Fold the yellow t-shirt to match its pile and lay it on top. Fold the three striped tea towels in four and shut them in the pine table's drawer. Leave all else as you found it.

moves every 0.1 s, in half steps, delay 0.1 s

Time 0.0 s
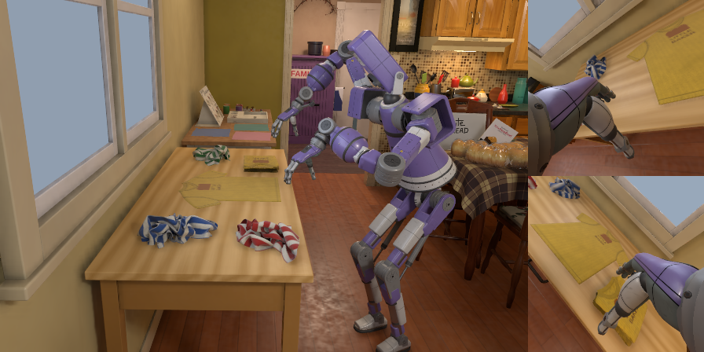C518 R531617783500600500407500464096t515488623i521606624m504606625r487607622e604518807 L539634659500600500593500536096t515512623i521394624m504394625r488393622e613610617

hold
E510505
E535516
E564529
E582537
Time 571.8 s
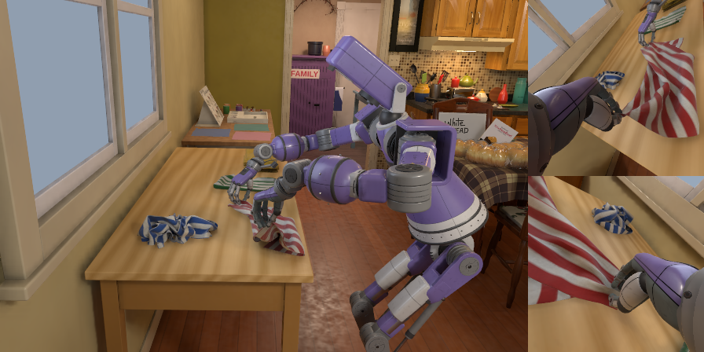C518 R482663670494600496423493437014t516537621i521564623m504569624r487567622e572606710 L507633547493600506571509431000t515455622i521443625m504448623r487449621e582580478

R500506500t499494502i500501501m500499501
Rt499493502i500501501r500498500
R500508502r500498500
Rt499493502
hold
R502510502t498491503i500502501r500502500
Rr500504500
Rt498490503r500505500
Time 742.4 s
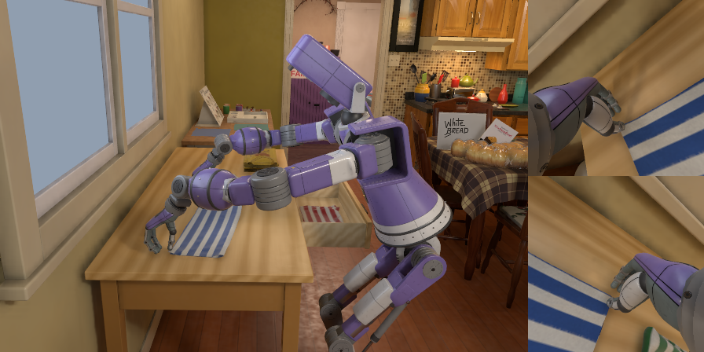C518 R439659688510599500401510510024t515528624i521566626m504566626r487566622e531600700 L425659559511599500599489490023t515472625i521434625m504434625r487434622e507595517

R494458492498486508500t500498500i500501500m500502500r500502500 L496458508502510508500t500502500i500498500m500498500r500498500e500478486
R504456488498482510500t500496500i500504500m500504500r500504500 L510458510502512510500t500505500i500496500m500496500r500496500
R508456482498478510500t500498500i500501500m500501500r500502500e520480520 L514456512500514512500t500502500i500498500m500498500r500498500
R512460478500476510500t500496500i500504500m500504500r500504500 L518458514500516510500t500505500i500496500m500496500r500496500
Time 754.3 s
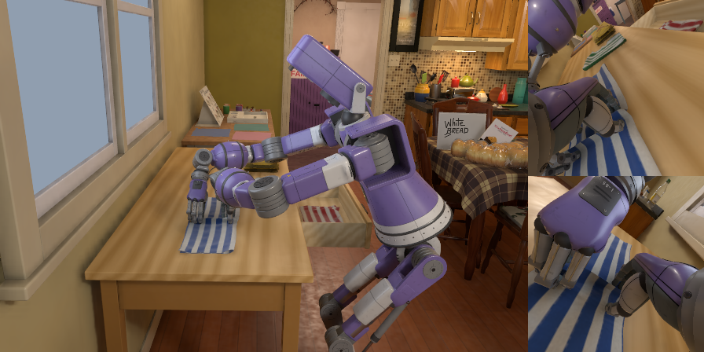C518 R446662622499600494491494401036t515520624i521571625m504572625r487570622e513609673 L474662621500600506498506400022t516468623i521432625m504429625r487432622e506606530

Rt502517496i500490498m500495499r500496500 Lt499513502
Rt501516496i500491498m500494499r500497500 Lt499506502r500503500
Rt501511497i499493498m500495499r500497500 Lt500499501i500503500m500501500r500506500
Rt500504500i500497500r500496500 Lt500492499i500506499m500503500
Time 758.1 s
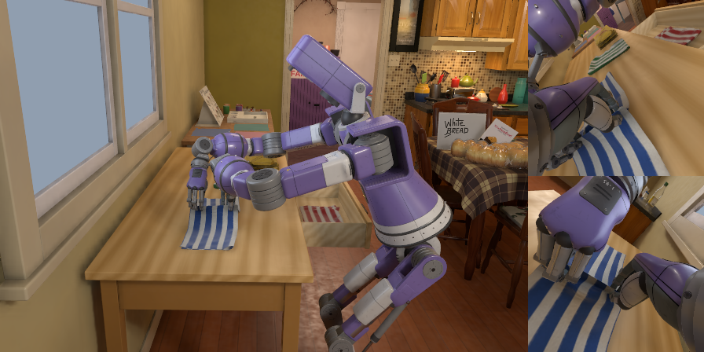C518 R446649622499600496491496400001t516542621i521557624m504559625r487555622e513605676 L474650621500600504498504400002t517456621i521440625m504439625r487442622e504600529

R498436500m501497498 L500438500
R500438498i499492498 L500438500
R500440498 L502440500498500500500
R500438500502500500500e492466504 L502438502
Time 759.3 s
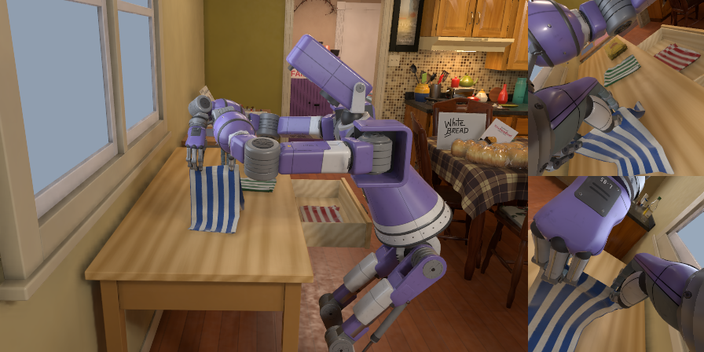C518 R447610621500600499494499400001t516542622i520557625m504558625r487553622e507585674 L475610620500600501502501400001t517456621i521440625m504439625r487442621e501576529

R506438490502496500500 L508438498498496500500
R506444490e494462488 L508442496
R506452492500498500500 L508452498498498500500
R504464494500498500500 L506464498500498500500
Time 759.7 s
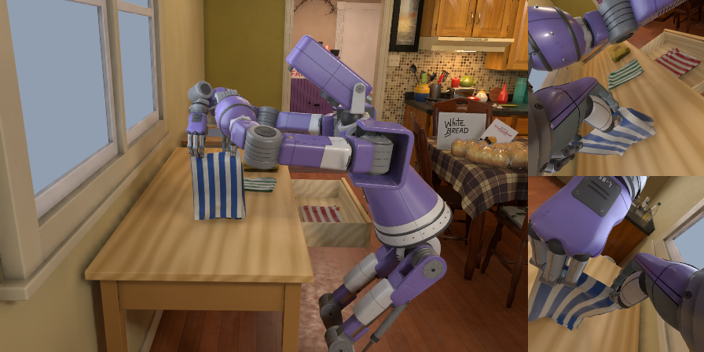C518 R448599619500600500497500400001t516542622i520557625m504558625r487553622e506579672 L476599620500600500504500400001t517456621i521440625m504439625r487442621e501571530

R502484496 L502484498
L500492498
hold
hold
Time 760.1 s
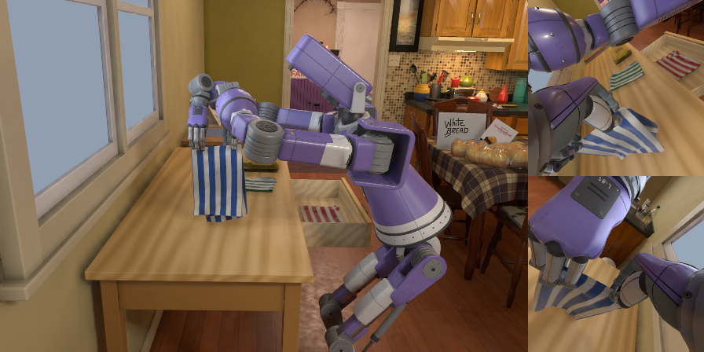C518 R449594618500600500498500400001t516542622i520557625m504558625r487553622e505576671 L477594619500600500505500400001t517456621i521440625m504439625r487442621e502568530

hold
hold
hold
hold
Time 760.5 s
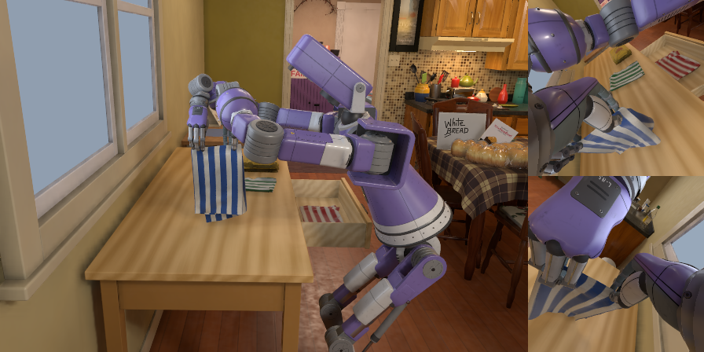C518 R449594618500600500498500400001t516542622i520557625m504558625r487553622e505576671 L477594619500600500505500400001t517456621i521440625m504439625r487442621e502568530

hold
hold
hold
B496500500
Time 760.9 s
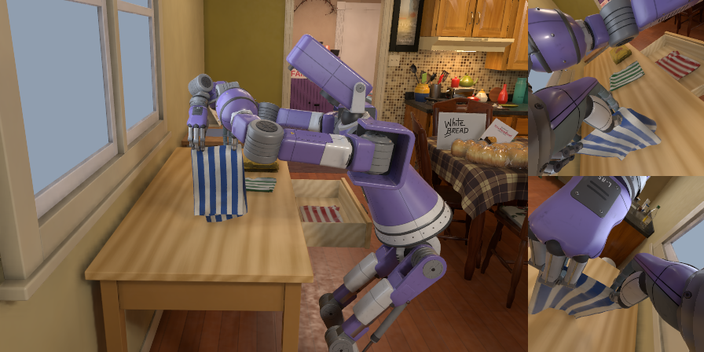C518 R449594618500600500498500400001t516542622i520557625m504558625r487553622e505576671 L477594619500600500505500400001t517456621i521440625m504439625r487442621e502568530

B487499500
B474498500
B461497500
B451496501
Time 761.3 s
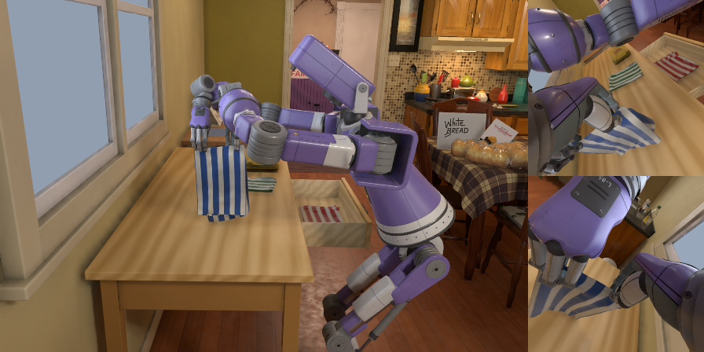C518 R455595619501600500498500400001t516542622i520557625m504558625r487553622e515576672 L483595620501600500505500400001t517456621i521440625m504439625r487442621e511568531

B443495501
B436495501
B431495500
B431494501
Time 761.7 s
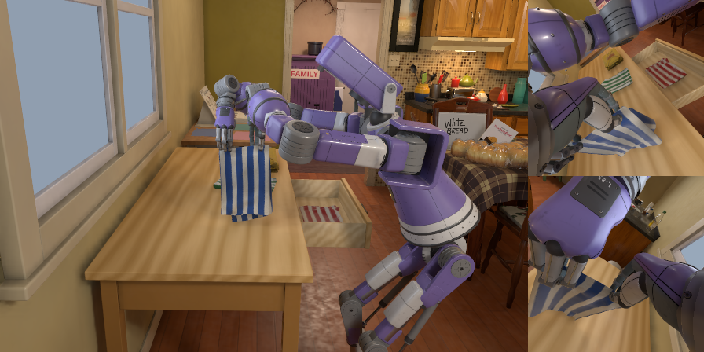C518 R479594621501600500498500400001t516542622i520557625m504558625r487553622e539576674 L507594622500600500505500400001t517456621i521440625m504439625r487442621e536568533

B433494501
B437495501
B444496500
B452496500
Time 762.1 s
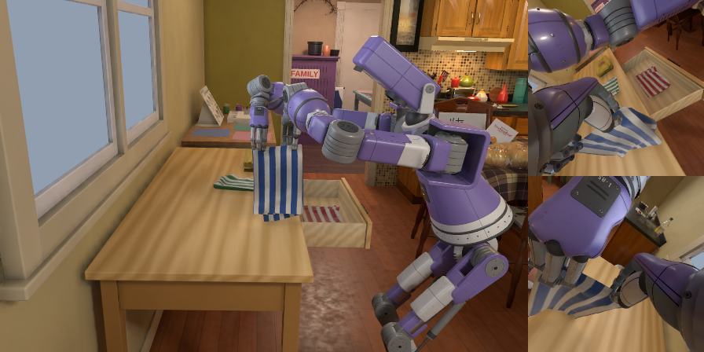C518 R504594623500600500498500400001t516542622i520557625m504558625r487553622e560576676 L532594624500600500505500400001t517456621i521440625m504439625r487442621e557568534

R498500500 B462497500
B475498500
B488499500
B497499500
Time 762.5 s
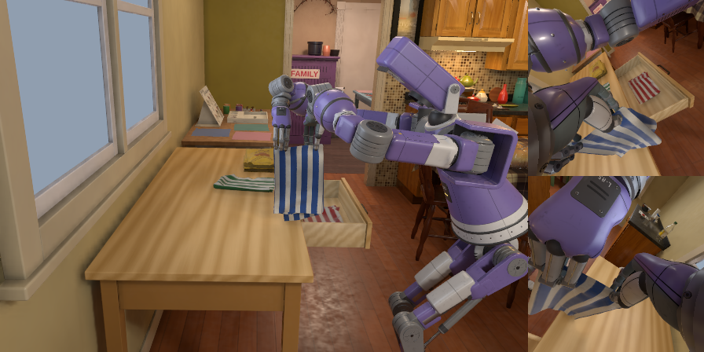C518 R521594624500600500498500400001t516542622i520557625m504558625r487553622e576576677 L549594625500600500505500400001t517456621i521440625m504439625r487442621e573568536

B500497500
B500494500
B498490500
B497486500
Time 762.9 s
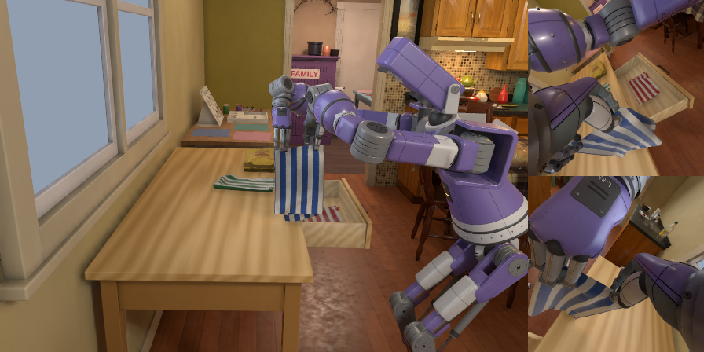C518 R521594625500600500498500400001t516542622i520557625m504558625r487553622e577576679 L549594626500600500505500400001t517456621i521440625m504439625r487442621e574568538

B496483500
B496481500
B495479500
B494475499
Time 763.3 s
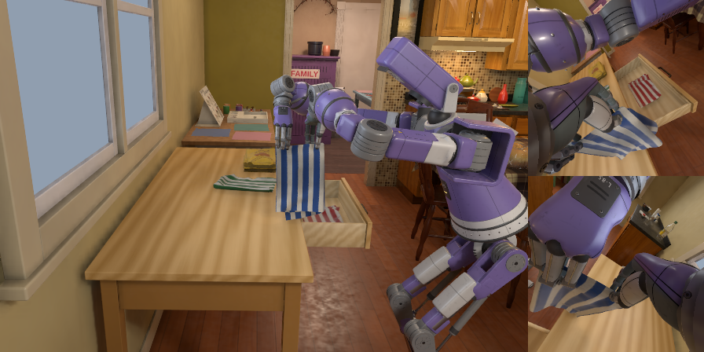C518 R522594632500600500498500400001t516542622i520557625m504558625r487553622e578576685 L550594633500600500505500400001t517456621i521440625m504439625r487442621e575568543

B494472499
B494470499
B494468500
L500500500 B493466500
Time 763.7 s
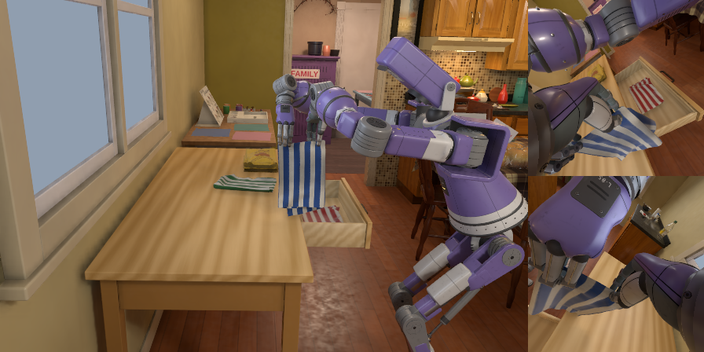C518 R525594643500600500498500400001t516542622i520557625m504558625r487553622e581576696 L553594644500600500505500400001t517456621i521440625m504439625r487442621e578568555

B493464499
B493463499
B492462499
B492460500
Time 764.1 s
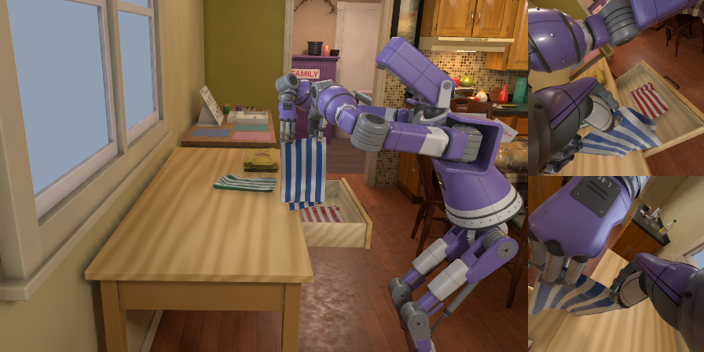C518 R528594658500600500498500400001t516542622i520557625m504558625r487553622e584576710 L555594659500600500505500400001t517456621i521440625m504439625r487442621e580568569

B492459499
B492458499
B491459499
B491458499
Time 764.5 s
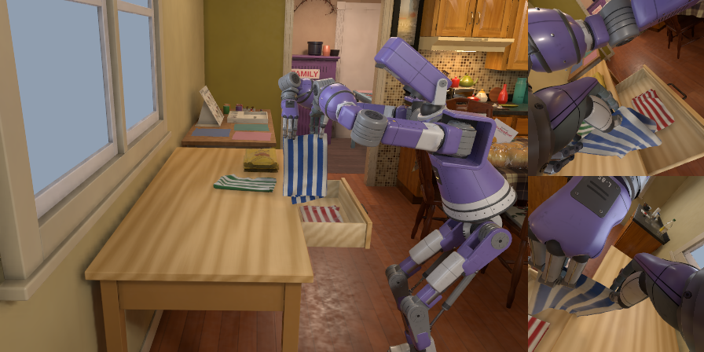C518 R531594675500600500498500400001t516542622i520557625m504558625r487553622e587576727 L559594676500600500505500400001t517456621i521440625m504439625r487442621e583568586

B491458499
B492459499
B492459500
B492460500
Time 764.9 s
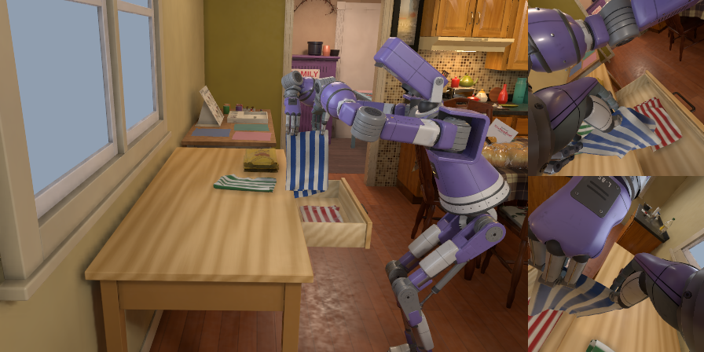C518 R535594692500600500497500400001t516542622i520557625m504558625r487553622e591576745 L562594693500600500505500400001t517456621i521440625m504439625r487442621e587568604

B492461499
B492462499
B493464499
B493465500
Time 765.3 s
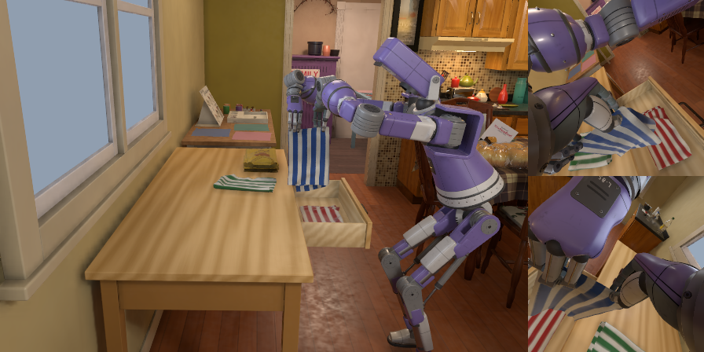C518 R538594711500600500497500400001t516542622i520557625m504558625r487553622e595576765 L566594711500600500504500400001t517456621i521440625m504439625r487442621e591568624

B494468499
B494470499
B494473499
B495475500
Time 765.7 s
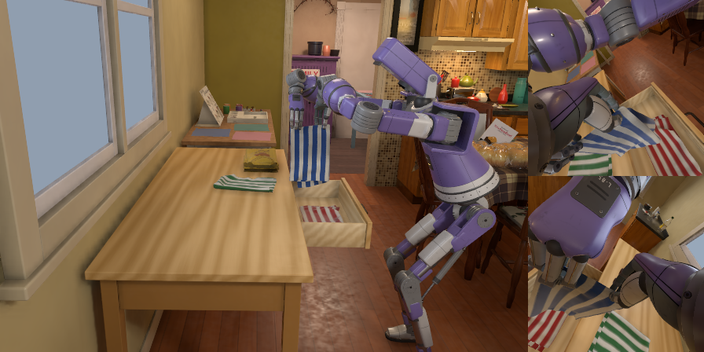C518 R541594724500600500497500400001t516542622i520557625m504558625r487553622e598576778 L569594725500600500504500400001t517456621i521440625m504439625r487442621e593568636

B496478500
B496480500
B496483500
B497486500
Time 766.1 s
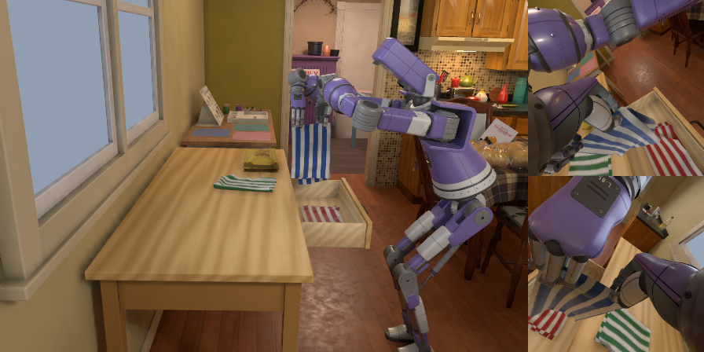C518 R543594733500600500497500400001t516542622i520557625m504558625r487553622e600576786 L570594734500600500504500400001t517456621i521440625m504439625r487442621e595568645

B498489499
B499492499
hold
hold
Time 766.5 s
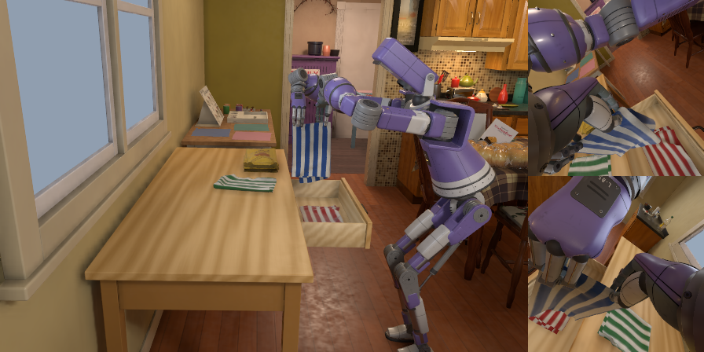C518 R544594737500600500497500400001t516542622i520557625m504558625r487553622e600576790 L571594738500600500504500400001t517456621i521440625m504439625r487442621e595568648

hold
hold
hold
hold
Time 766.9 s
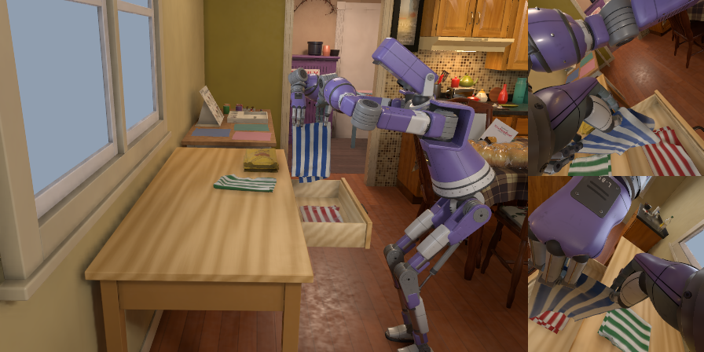C518 R543594737500600500497500400001t516542622i520557625m504558625r487553622e600576789 L571594738500600500504500400001t517456621i521440625m504439625r487442621e595568648

hold
hold
R500500500 L500500500
hold
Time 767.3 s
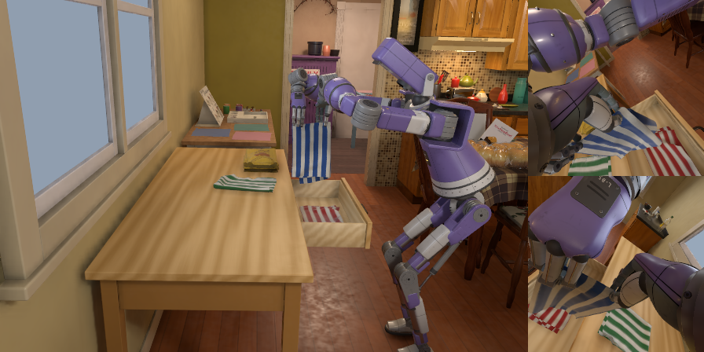C518 R544594737500600500497500400001t516542622i520557625m504558625r487553622e600576789 L571594738500600500504500400001t517456621i521440625m504439625r487442621e595568648

hold
hold
hold
hold
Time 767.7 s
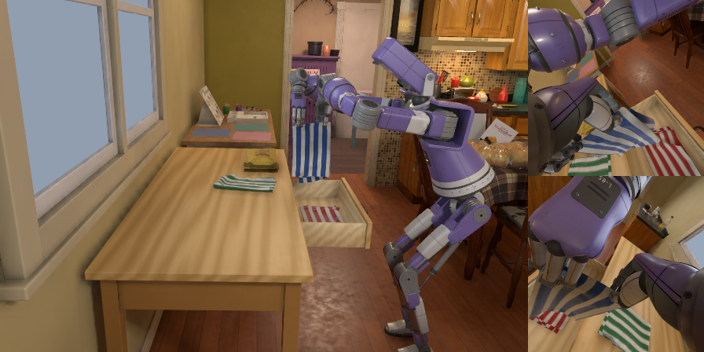C518 R544594737500600500497500400001t516542622i520557625m504558625r487553622e600576789 L571594738500600500504500400001t517456621i521440625m504439625r487442621e595568648

hold
hold
hold
hold
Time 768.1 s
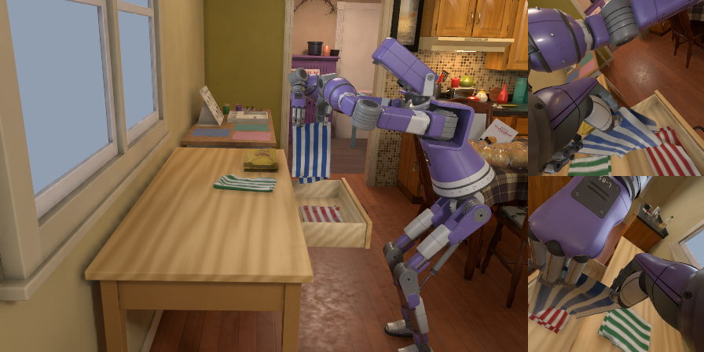C518 R544594737500600500497500400001t516542622i520557625m504558625r487553622e600576789 L571594738500600500504500400001t517456621i521440625m504439625r487442621e595568648

hold
hold
hold
hold
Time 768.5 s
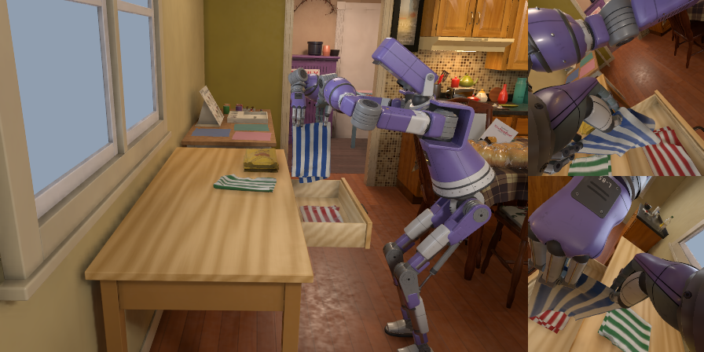C518 R544594737500600500497500400001t516542622i520557625m504558625r487553622e600576789 L571594738500600500504500400001t517456621i521440625m504439625r487442621e595568648

hold
hold
hold
R500500498 L502500498
R504500488 L504500488
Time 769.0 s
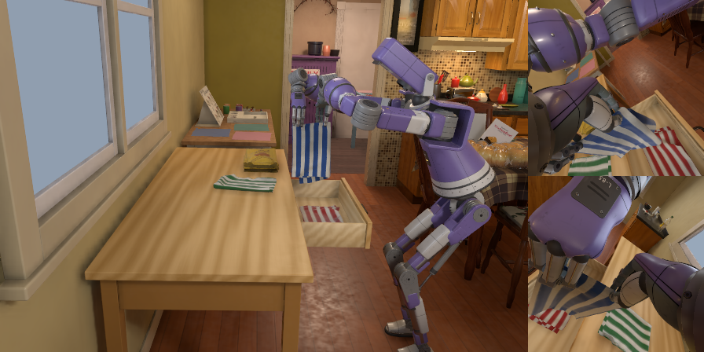C518 R544594737500600500497500400001t516542622i520557625m504558625r487553622e600576789 L571594738500600500504500400001t517456621i521440625m504439625r487442621e595568648

R510500476 L508500476
R514502460 L514502462
R518504450 L518504450
R520506442 L518506442
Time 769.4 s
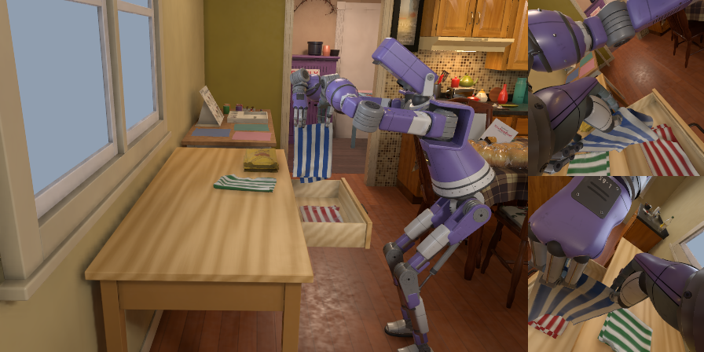C518 R546594730500600500497500400001t516542622i520557625m504558625r487553622e600577788 L574595731500600500504500400001t517456621i521440625m504439625r487442621e597569641

R520508442 L518506440
R518508444500498500500 L518508444
R518510444 L518510444e524506444
R518512444 L518512442500498500500
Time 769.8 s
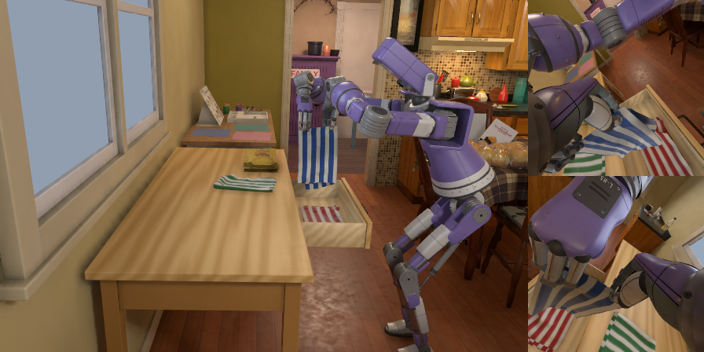C518 R550596718500600501498501400001t516542622i520557625m504558625r487553622e598579784 L577596719500600500504500400001t517456621i521440625m504439625r487442621e601572629

R518512442498500500500 L516512442
R518514444 L516514444
R516514444e492502476 L514512444
R514514444 L514514444
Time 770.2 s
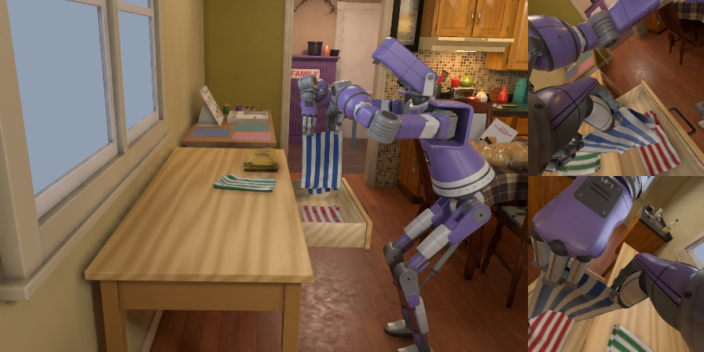C518 R553599706500600500498500400001t516542622i520557625m504558625r487553622e597581779 L581599707500600500505500400001t517456621i521440625m504439625r487442621e607575619

R514514444 L512514444
R514516442 L512514442
R514518444 L512518442e540510454
R512518444 L514520444e542506456
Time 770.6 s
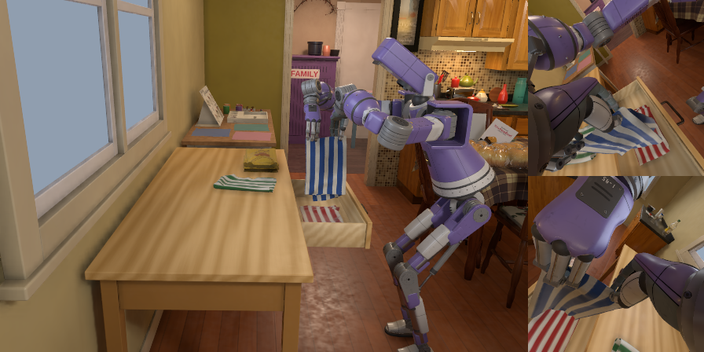C518 R556602695500600500498500400001t516542622i520557625m504558625r487553622e595582772 L583602695500600500505500400001t517456621i521440625m504439625r487442621e614577609

R512520446 L512522446
R512524446 L512522446
R512528446 L510526446
R508528448 L510528448
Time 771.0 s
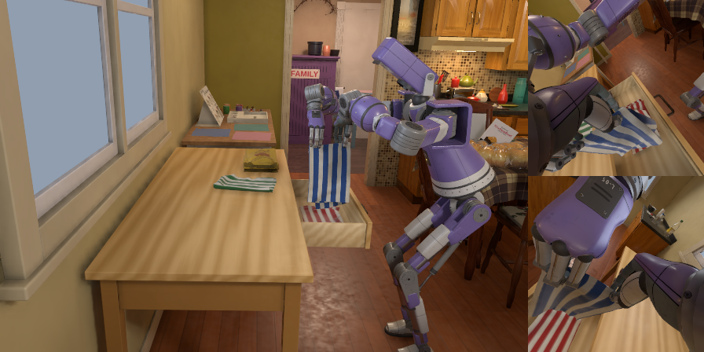C518 R559607683500600500498500400001t516542622i520557625m504558625r487553622e595584765 L585607684500600500505500400001t517456621i521440625m504439625r487442621e623580601

R508528450 L508530450
R506534452 L506534450
R506540454 L504538454
R502546460 L502544460
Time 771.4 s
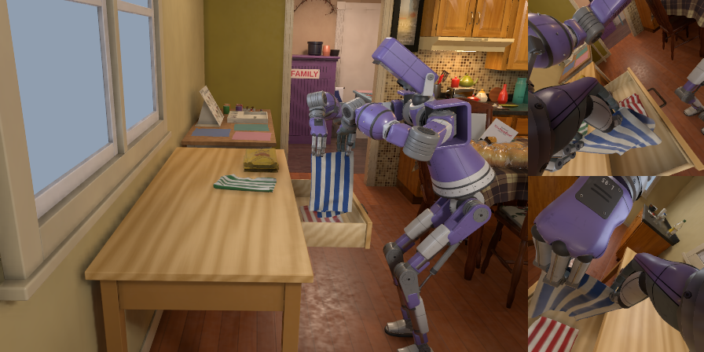C518 R560614674500600500498500400001t516542622i520557625m504558625r487553622e595587757 L587614674500600500505500400001t517456621i521440625m504439625r487442621e631583595

R500546466e502514476 L502546468
R500540478 L500542476
R502532486 L500532484
R500518492 L500518492
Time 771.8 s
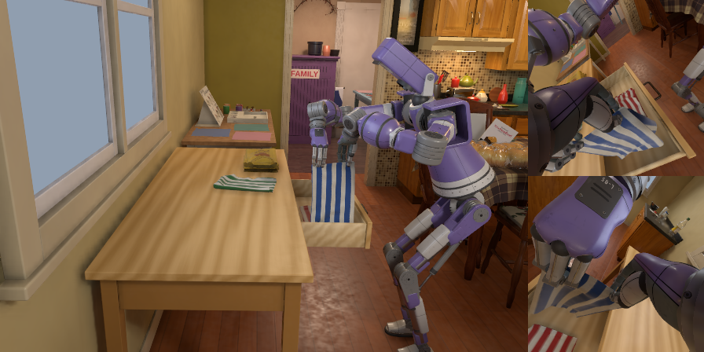C518 R560622668500600500498500400001t516542622i520557625m504558625r487553622e595590754 L587622668500600500505500400001t517456621i521440625m504439625r487442621e636585593

hold
hold
hold
hold
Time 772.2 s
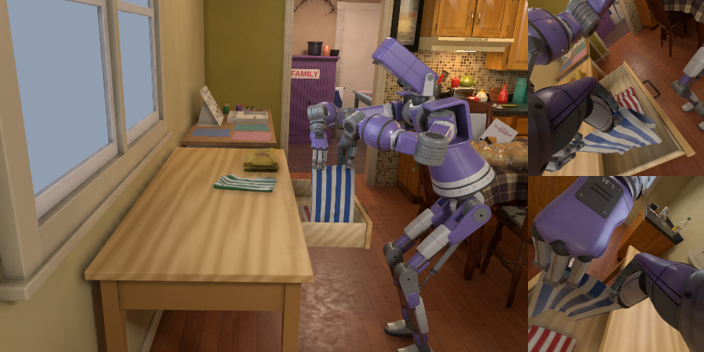C518 R560623668500600500498500400001t516542622i520557625m504558625r487553622e595590753 L587623668500600500505500400001t517456621i521440625m504439625r487442621e637585593

hold
hold
hold
hold
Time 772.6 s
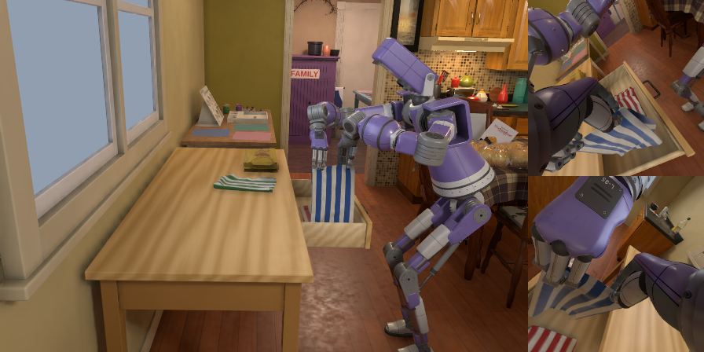C518 R560623668500600500498500400001t516542622i520557625m504558625r487553622e595590753 L587623668500600500505500400001t517456621i521440625m504439625r487442621e637585593

hold
hold
R500500502 L500500502
R500502508 L500502508
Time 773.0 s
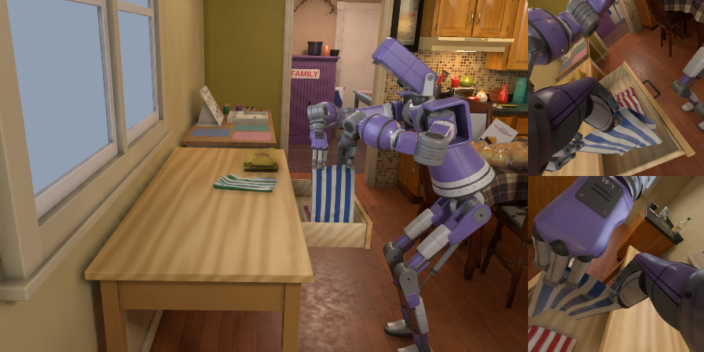C518 R560623668500600500498500400001t516542622i520557625m504558625r487553622e595590753 L587623668500600500505500400001t517456621i521440625m504439625r487442621e636585593

R500506518 L500506516498500500500
R500510528498498500500 L498510528e480498510
R500514536496498500500 L498514536496500500500
R498516538 L498514540
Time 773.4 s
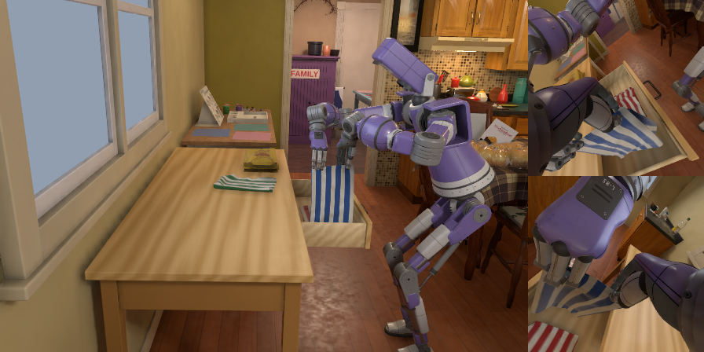C518 R560625673500600499498499400001t516542622i520557625m504558625r487553622e595593759 L587625673500600498505498400001t517456621i521440625m504439625r487442621e633585595

R498514540498500500500 L500514540498500500500
R500516540496500500500 L500516540496500500500
R500514540 L500514540
R498514540496500500500 L498514540496500500500
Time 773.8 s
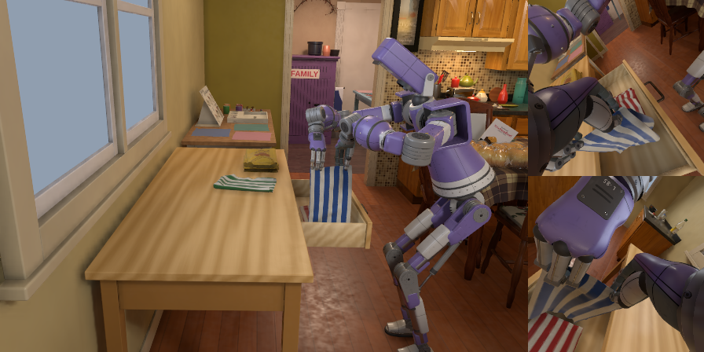C518 R560628680500600496498496400001t516542622i520557625m504558625r487553622e596595765 L587628680500600496505496400001t517456621i521440625m504439625r487442621e628587598

R498514538496500500500 L498514540496500500500
R498516540494500500500 L500516540494500500500
R500516540 L500514540
R498514540496500500500e512510538 L500514540496500500500
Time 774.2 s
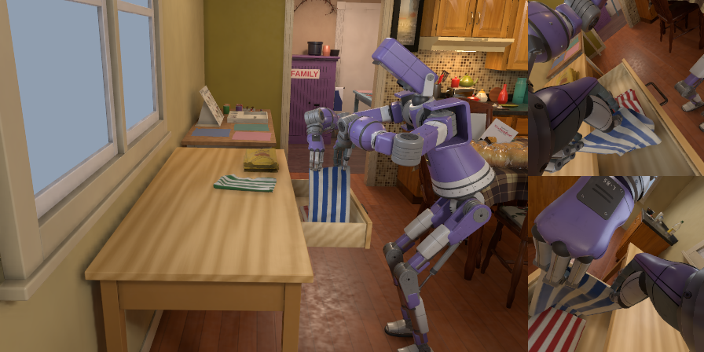C518 R559631688499600493498493400001t516542622i520557625m504558625r487553622e598599773 L587631688500600493505493400001t517456621i521440625m504439625r487442621e621588603

R498516540494500498500e514510538 L498516540494500500500
R498518538494500498500 L498518538
R500522538496500500500 L500520538496500500500
R500522536496500500500 L500522536496500500500
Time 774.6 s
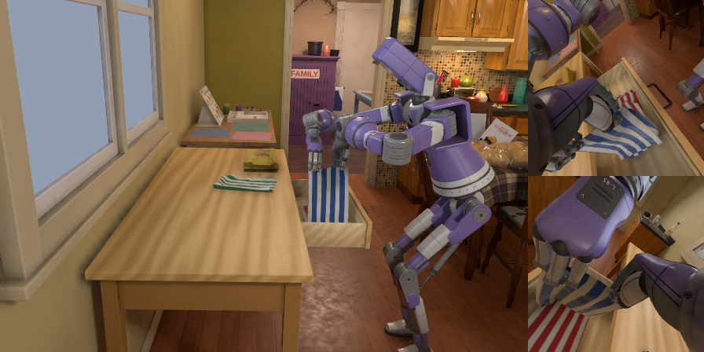C518 R559634696500599489498489401001t516542622i520557625m504558625r487553622e601602781 L586634696500599490505490401001t517456621i521440625m504439625r487442621e615590610

R498522536496500500500 L500522536496500500500
R498524536496500500500 L500524534496500500500
R498524534496500500500 L500524534496500500500e478504530
R500524532496500500500 L500526532496500500500
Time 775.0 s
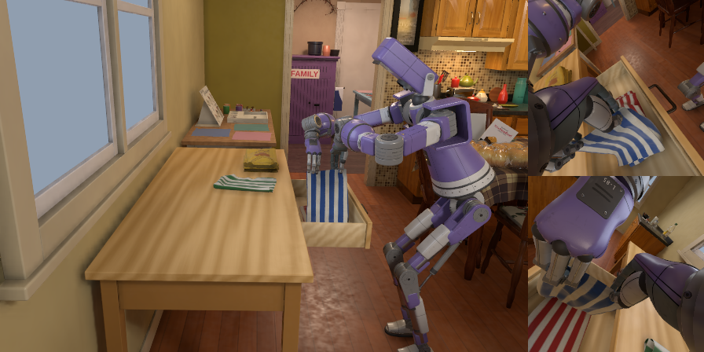C518 R559639703500599487498487401001t516542622i520557625m504558625r487553622e605606787 L586639704501599486505486401001t517456621i521440625m504439625r487442621e610592616

R500528532496500500500 L498526532
R500530532496500500500 L500528532496500500500
R498530532496500500500r500499500 L500528530
R498528530496500500500 L500530530496500500500
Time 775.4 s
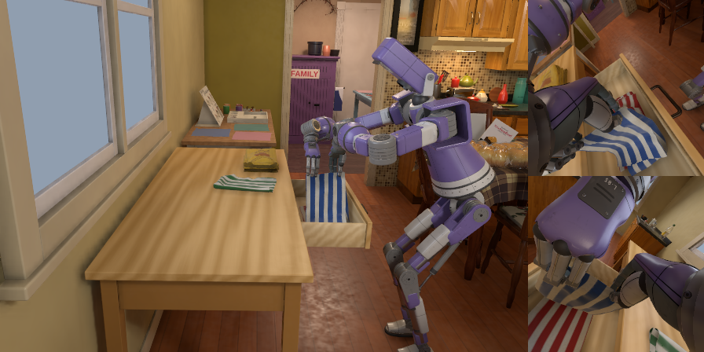C518 R559645711500599483498483401001t516542622i520557625m504558625r487553622e609610792 L586645711501599483505483402001t517456621i521440625m504439625r487442621e605595624

R498530528 L500530528496500502500
R500524522498500500500 L500524522
R500518516 L500518516498500500500
R500510508498500500500 L500510508
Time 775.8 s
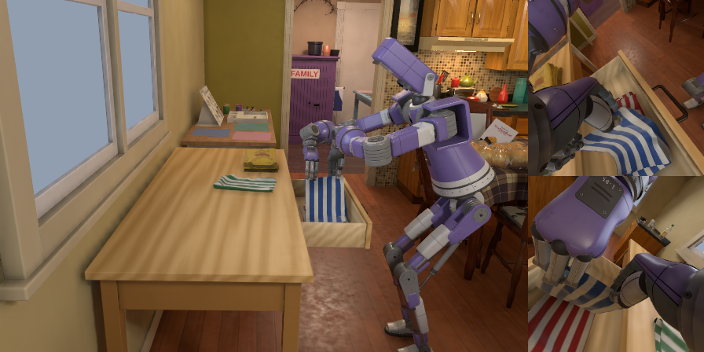C518 R559650715500598482498482402001t516542622i520557625m504558625r487552622e612613795 L586650715501598481505481402001t517456621i521440625m504439625r487442621e603597629

R500504502
L500500500
hold
hold
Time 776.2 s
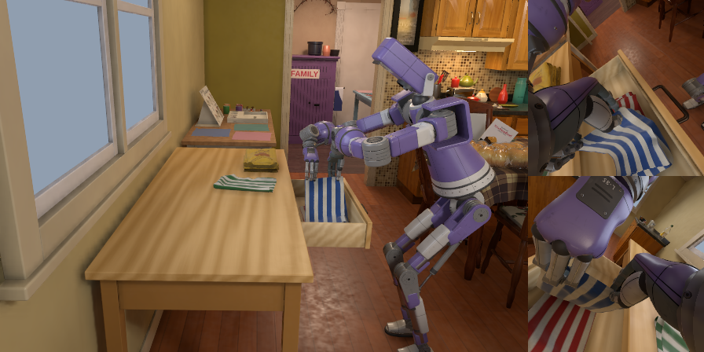C518 R559651716500598481498481402001t516542622i520557625m504558625r487552622e613613795 L586651716501598481505481402001t517456621i521440625m504439625r487442621e603598630

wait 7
R500506506 L500506506
R500514512 L500514512498500500500
R500522520498500500500 L500522518
R498526524496500500500 L498526524498500500500
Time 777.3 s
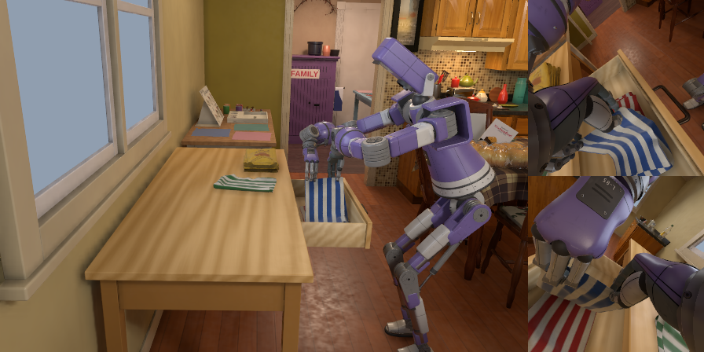C518 R559653717500598481498481402001t516542622i520557625m504558625r487552622e614614796 L586653717501598480505480402001t517456621i521440625m504439625r487442621e602599632

R500530528 L498530528498500500500
R500530528498500498500 L498530528
R500530528e510506512 L500530528498500502500
R500530528498500500500e510506510 L500530528496500502500e492508532
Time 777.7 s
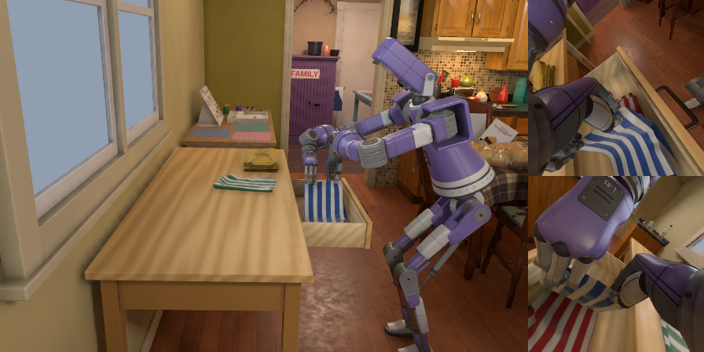C518 R559659723500598479498479402001t516542622i520557625m504558625r487552622e616616798 L586659723501598479505479402001t517456621i521440625m504439625r487442621e601602638

R498528528496500500500e512508510 L500528528
R498530530 L498526530498500500500
R500530530498500500500 L500530530498500500500
R500526528498500500500 L500526530498500500500
